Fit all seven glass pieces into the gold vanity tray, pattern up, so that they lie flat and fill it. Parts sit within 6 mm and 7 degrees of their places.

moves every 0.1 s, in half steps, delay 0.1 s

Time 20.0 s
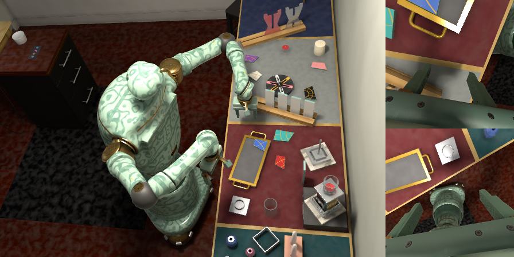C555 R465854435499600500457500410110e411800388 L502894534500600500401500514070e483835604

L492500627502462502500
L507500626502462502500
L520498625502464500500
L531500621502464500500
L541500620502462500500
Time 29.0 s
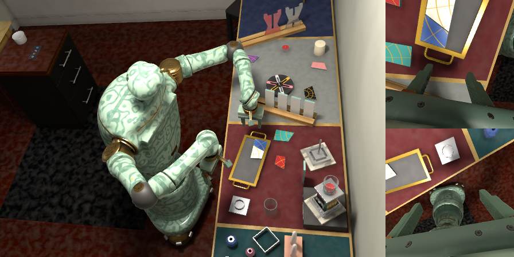C555 R465854435499600500457500410110e411800388 L507889517501600500403501524064e494834585

L485500626502456502500
L487500626502456500500
L491500627502456500500
L494500628500454500500
L498500629500454500500
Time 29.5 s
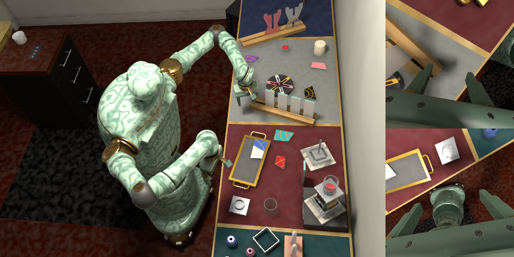C555 R465854435499600500457500410110e411800388 L504889551501600500402501483064e474832614

L501500627502456502500
L505500626502456502500
L509498625502456500500
L512498623502456498500
L516500624502456498500e444498521
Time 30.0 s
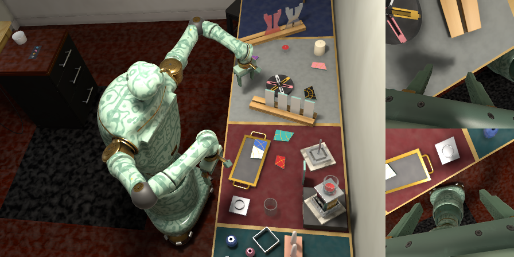C555 R465854435499600500457500410110e411800388 L506889586500600499418500443064e450829629

L520500625502456500500e462502512
L522502624502456500500e476498507
L522504624502456498500e485502505
L522510622502458498500
L523518618502460498500
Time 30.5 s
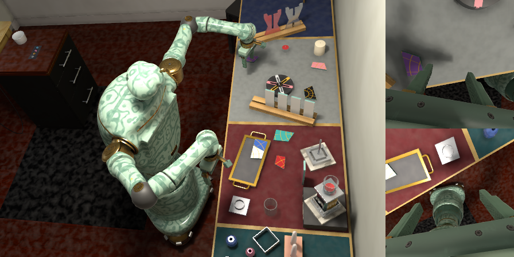C555 R465854435500600500457500410110e411800388 L511890620500600499448499414064e440829633

L520534607502470500500
L517546590502482500500
L512544556502492498500
L505536526
L501520506
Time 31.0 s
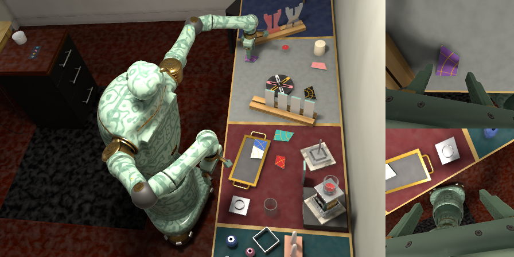C555 R465854435499600500457500410110e411800388 L516900643500600499466499406064e446829631

L502508500
hold
hold
hold
L498518498
L498538498
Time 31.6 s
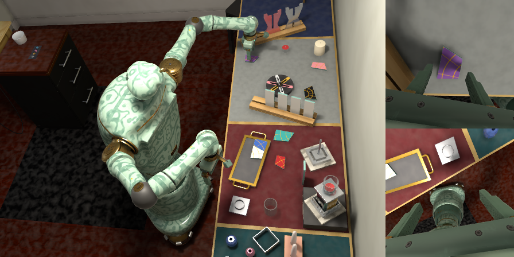C555 R465854435499600500457500410110e411800388 L516902643500600500466500406064e446830631

L500538498
L500528500
L500514500
hold
hold
